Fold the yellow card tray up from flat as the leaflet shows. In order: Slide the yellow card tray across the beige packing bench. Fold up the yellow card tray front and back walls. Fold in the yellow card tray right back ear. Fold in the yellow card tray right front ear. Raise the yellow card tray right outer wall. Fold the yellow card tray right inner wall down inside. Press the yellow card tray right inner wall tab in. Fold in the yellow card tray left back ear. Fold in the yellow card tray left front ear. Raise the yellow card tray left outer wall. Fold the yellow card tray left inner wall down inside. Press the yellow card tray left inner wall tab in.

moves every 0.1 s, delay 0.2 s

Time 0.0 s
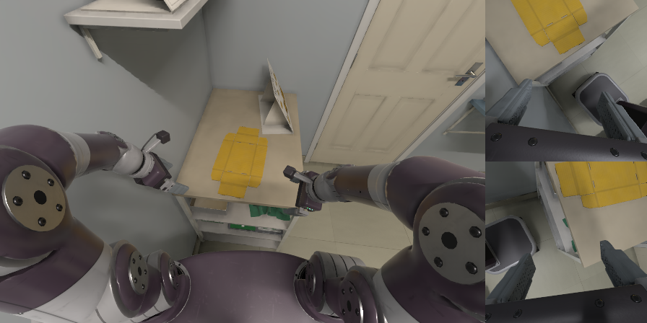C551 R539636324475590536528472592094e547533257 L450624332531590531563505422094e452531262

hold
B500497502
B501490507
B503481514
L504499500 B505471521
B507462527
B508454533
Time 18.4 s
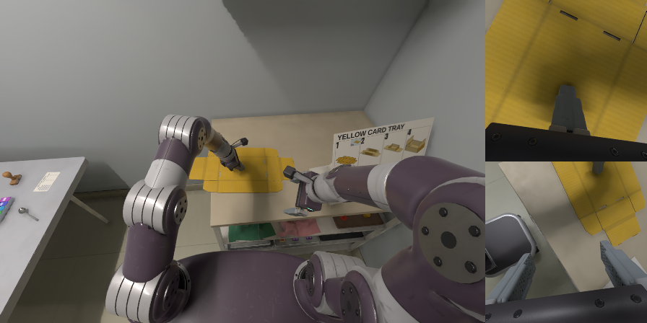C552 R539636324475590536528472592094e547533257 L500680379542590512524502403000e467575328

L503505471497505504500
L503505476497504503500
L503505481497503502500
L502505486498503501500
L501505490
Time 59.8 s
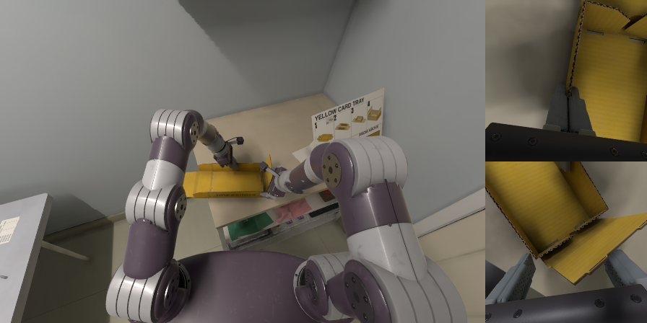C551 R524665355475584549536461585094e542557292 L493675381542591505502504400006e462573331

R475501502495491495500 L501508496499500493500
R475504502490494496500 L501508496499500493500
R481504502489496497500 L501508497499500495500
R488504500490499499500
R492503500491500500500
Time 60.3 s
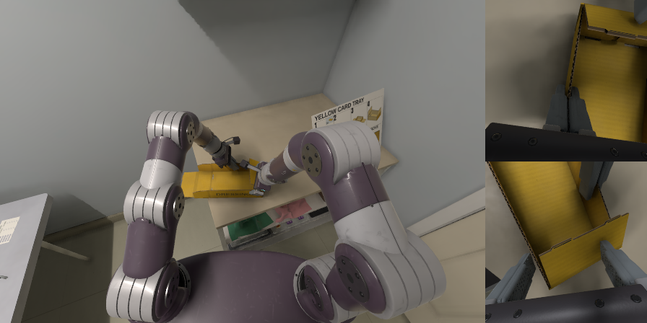C551 R511665357478590538520466592094e533552304 L494675381551586504502504400007e459575331

R493504499492500500500
R494506497491500499500
R497507495490500498500
R499508495490501496500
R500509494490502495500
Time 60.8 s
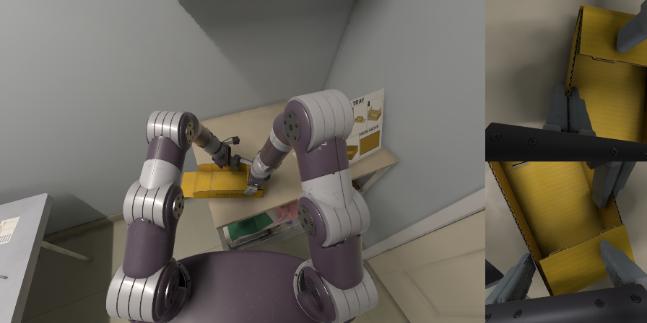C551 R507667356479595522519482597094e529551312 L494675381552586504502504400006e459575331

R501515492489501492500
R505521492487501489500 L500508496500500498500
R510523497488501487500
R514522502490501487500
R515515505493501491500
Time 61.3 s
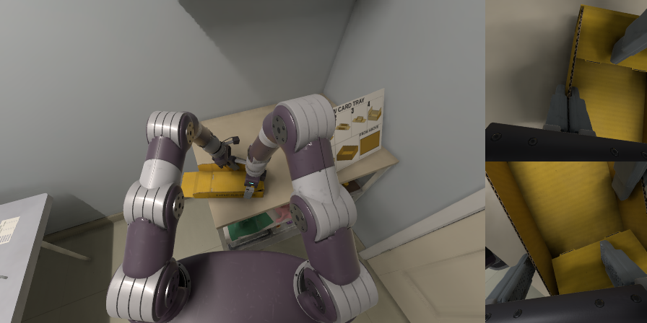C551 R508674354494600505519497598094e524559318 L494675381552585504501504400006e459575331

R515509505495500495500
R515504503498500497500
R517502501
R520502500
R522503498
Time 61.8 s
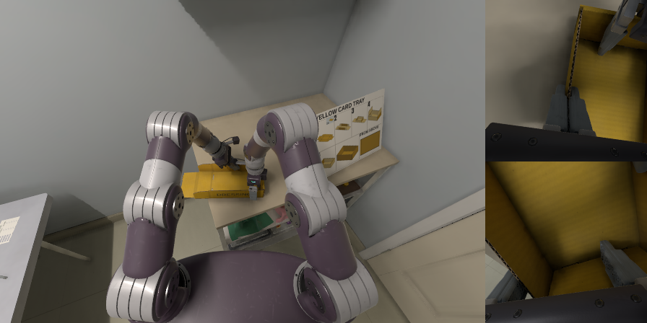C551 R516680357506600496517503598094e526564323 L496675380553585505503504400007e460575331

R519505495499505499500
R515508493
R513508493
hold
hold
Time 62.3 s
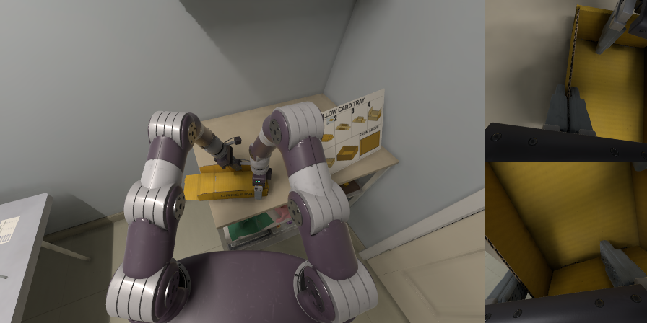C551 R519680357505600498512501599094e527564323 L497675380553585505504504400007e461575331

R507510493
R503513492 L491508498500503500529
R503512492
R502507496
hold
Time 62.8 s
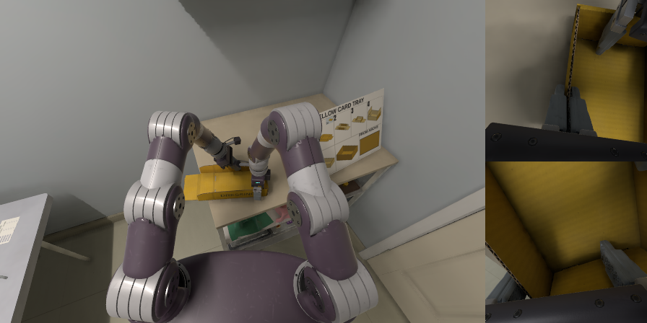C551 R518681356506600499515501599094e526565323 L495677380553585505504503400035e459576332

L502499499
hold
L499497500500500500508
L489481499
L483465499500500501508
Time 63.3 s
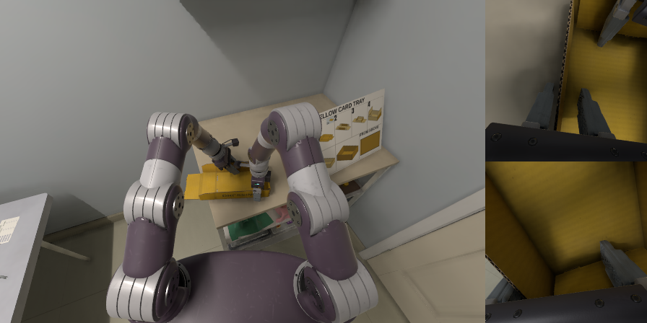C551 R518681356506600499518500598094e526565323 L494677380553585504502504400039e459576332

L501463504502499503500
L526469510503497504506
L541477512503496504500
L547484512503497504500
L550493510503498503500
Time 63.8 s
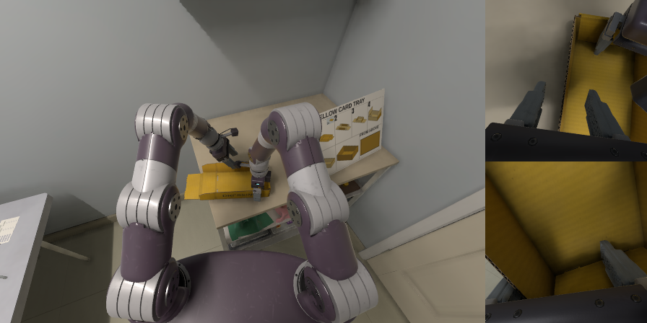C551 R518682356506600499519500598094e526565323 L500661383549587509506508400058e463565326

L549501507
L541505504
L529507502501499500505
L515505501
L505502500500500499497
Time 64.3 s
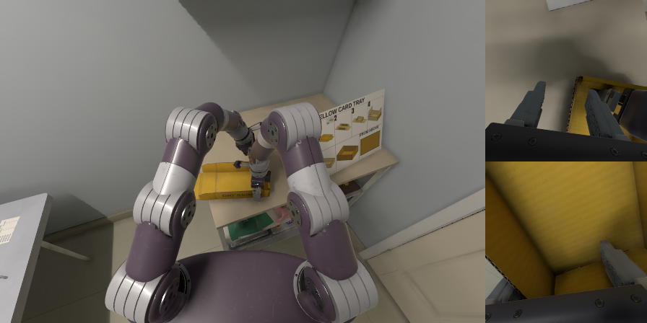C551 R518682356506600499519500598094e526565323 L523661386545588513508510401063e477570325

hold
hold
hold
hold
hold
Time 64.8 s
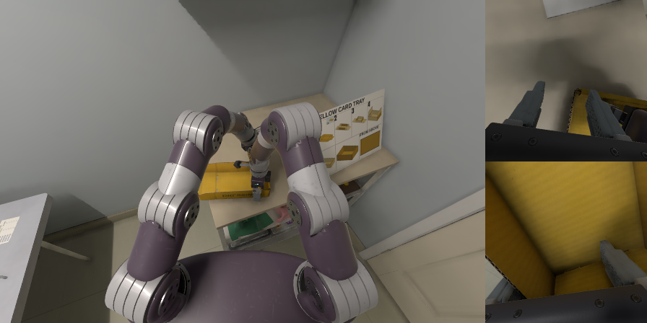C551 R518682356506600499519500598094e526565323 L524661387546588513508510401060e477571326

hold
hold
L501500500
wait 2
L507505498500501500500
L513510497500502500500
L510512498
L504512499501501500500
R504506496 L501511499
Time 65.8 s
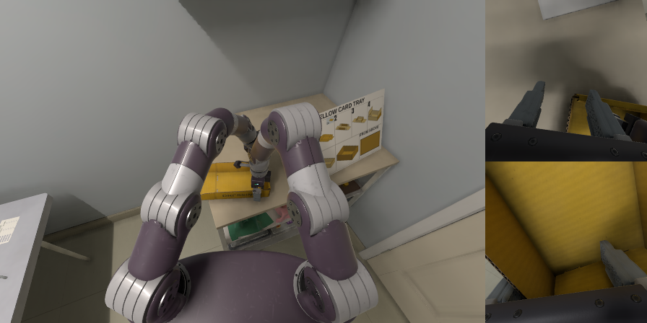C551 R518682356506600499519500598094e526565323 L527664386547588512506510401060e479574327

R506505497
R507505497 L501513499
R508504497 L501516499
L501518499
R506505497 L501521499
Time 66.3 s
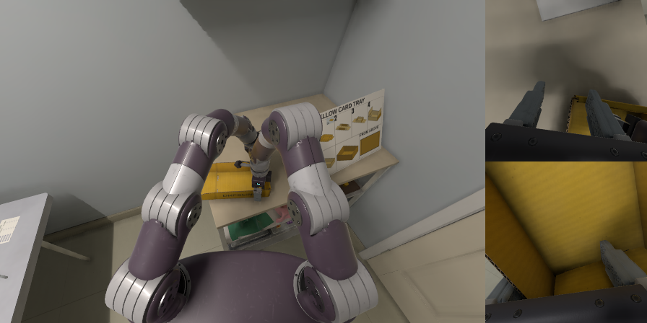C551 R519681357505600499518501598094e527565324 L528665387548587511506510401060e480575328

hold
hold
hold
hold
hold
R505506497 L502512499502500503500
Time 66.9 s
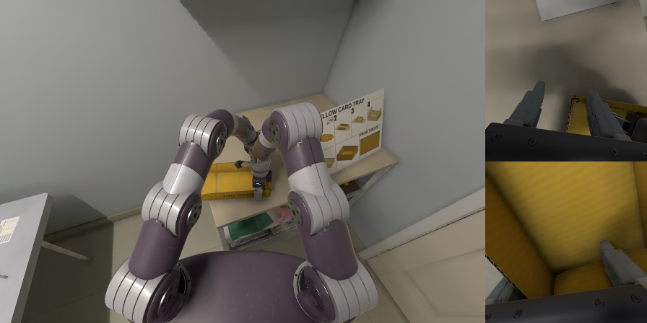C551 R519681357506600498517501598094e527565325 L528665387549587510506509401059e479575328

R504507497 L504504499
L505496500
R504507497 L505489500502499501500
L504489500
hold
hold
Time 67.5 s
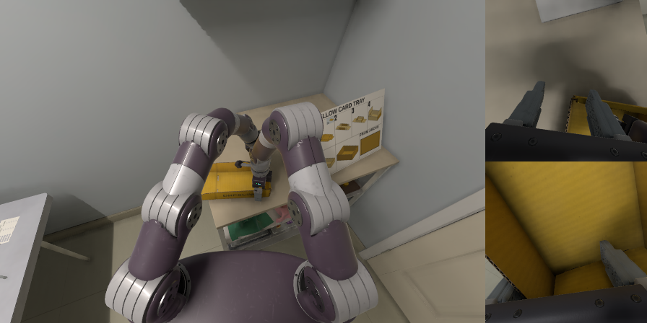C551 R519681356506600499518500598094e527564323 L528662386547588512507510401060e480572326

hold
L511501501
L519505502500501500500
L515513501
L506519501
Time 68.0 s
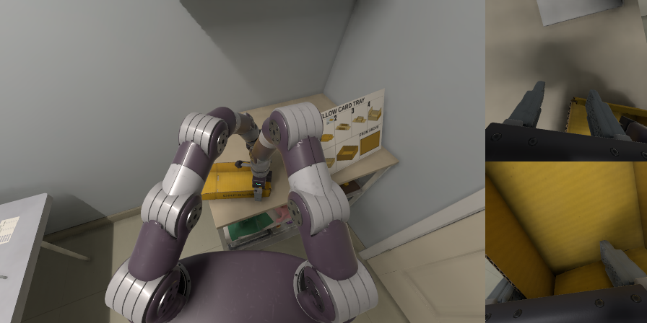C551 R519681356506600499519500598094e527565323 L532662386547588512506510401060e482575326

L499514500
L495505499
L493500499
L493499500
R505503496
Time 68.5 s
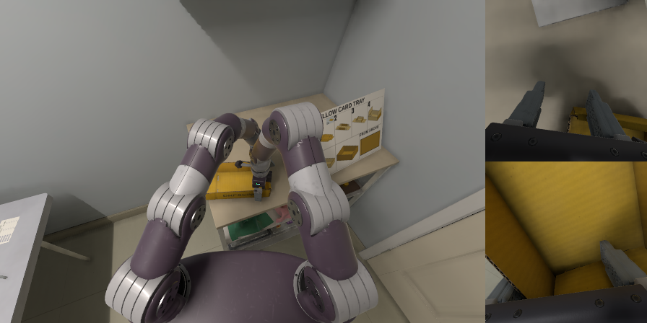C551 R519682356505600499519500598094e527564323 L532668386547588512506510401060e482578327

R508500496
R511500497
R512500497
hold
R507501496
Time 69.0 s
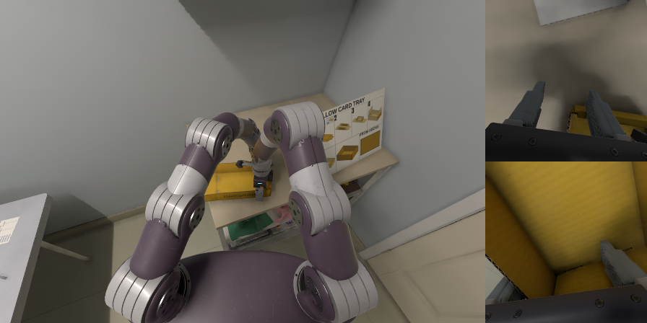C552 R521681356506600497517502599094e528564323 L532668386548587512507510401060e482577326

R506501497 L493501497500502502500
hold
hold
R506503497
R506506497
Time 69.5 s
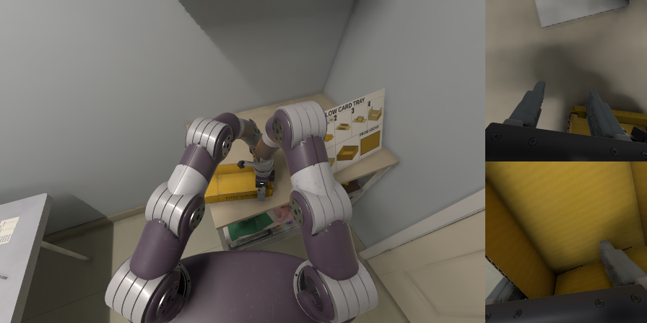C552 R522681355506600497515502599094e528564323 L532668386548587513508511401060e482577326

R506509497
R506511497
R506512497
L494501498
L501498499
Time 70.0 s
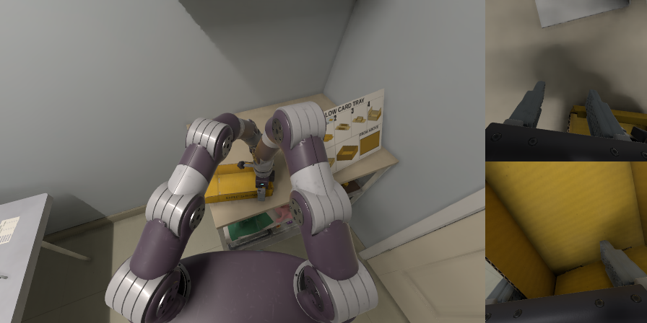C551 R522682357506600499515500599093e528564324 L532668387548587514508511401059e482577328

L507494499
L505486500499501502500
L499482501500499501500
L489488499500497500500
L483496499500496500500
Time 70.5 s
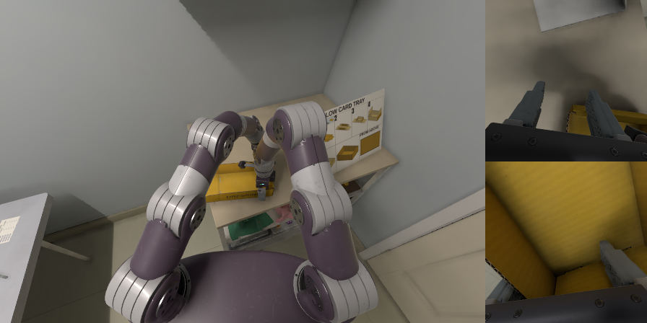C551 R523682357506600500517499598093e529564324 L533662387546588514508511401060e483575326

L487500500500497501500
hold
hold
hold
hold
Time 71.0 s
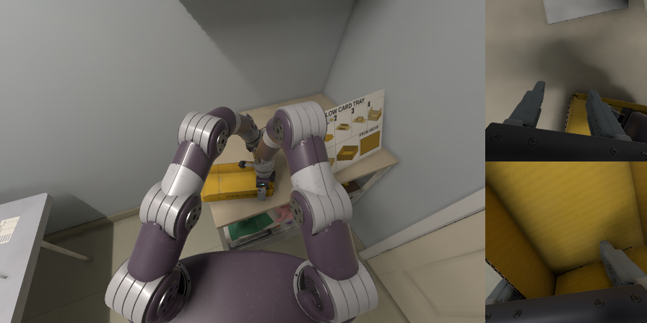C551 R523682357506600500518499598093e529564324 L528661387545588515512511401060e480572325

hold
L502500501
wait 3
L503505501499501500500
L505510502499502500500
L504513502
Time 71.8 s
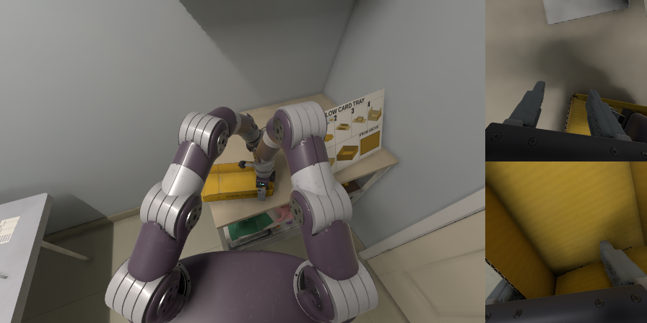C551 R523682357506600500518499598093e529564324 L529661387545588515511511401060e481573326

L502514501
R506510495 L501514501
L501516501
R507510496 L501519501501500501500
L501521501
